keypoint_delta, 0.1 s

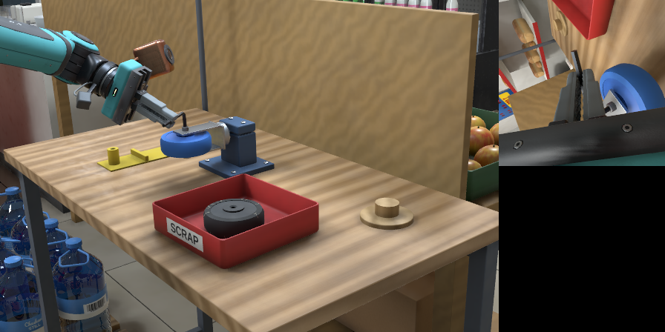R -163 336 1216, 82 48 -31, -46 88 15, 5. Camera 481, -1 34 94, 100 4 0

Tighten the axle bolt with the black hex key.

R501494500498505502502496500
